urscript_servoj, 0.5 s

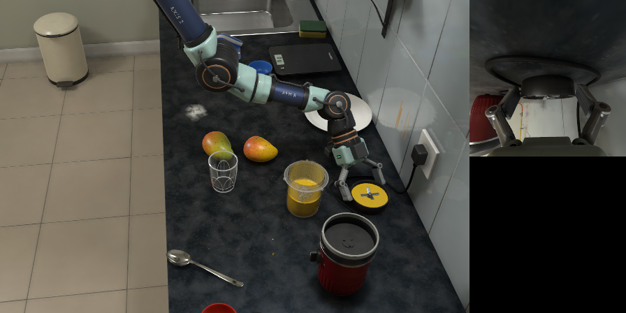R joints 10 21 55 -43 -57 -106, 509 -221 18, 28 -63 -72, 91 41 0, 95. Torso joints 479. Camera 70 -1102 1004, 9 73 -68, 99 -12 0
servoj([0.1666, 0.3720, 0.9574, -0.7556, -0.9925, -1.8449])
rq_move(2)
set_torso([0.479])

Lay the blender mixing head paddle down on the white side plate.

servoj([0.1653, 0.3333, 1.0759, -0.7191, -1.0491, -1.9051])
rq_move(17)
